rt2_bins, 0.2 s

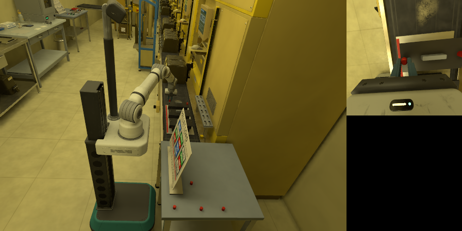R 333 686 82, -1 20 -98, 100 1 -1, 16. Base. Camera 209 -997 1048, 9 82 -56, 99 -3 10

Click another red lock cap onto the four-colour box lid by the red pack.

0 128 127 124 129 127 128 235 128 128 128
